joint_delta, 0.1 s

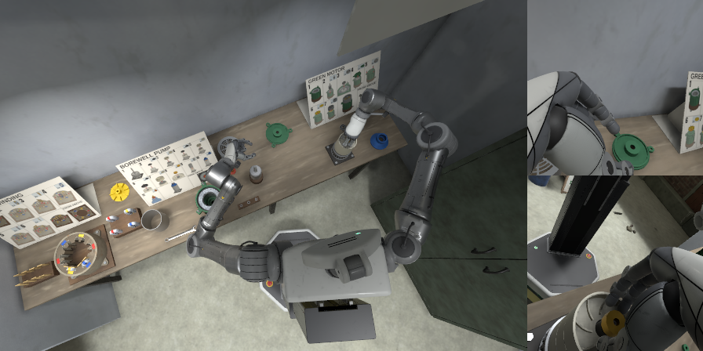R joints 92 49 -125 65 -24 78 40, 614 -239 183, 2 0 -100, -81 59 -1, 35, tips 14 25 134, 26 76 135, 6 76 135, -11 44 71. L joints 9 41 -2 139 46 -72 74, 554 238 289, 19 -74 -64, -97 -26 0, 21, tips 14 -25 134, 17 -77 135, 7 -47 80, -11 -44 71. Torso joints 812. Base. Camera 97 202 1436, 28 -1 -96, -7 -100 -1

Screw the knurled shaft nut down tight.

R503433517431378626312500t500500500i499500500m500500500r500500499 L499500501500501501500499t500500500i500501500m500500500r500500500 B500500500
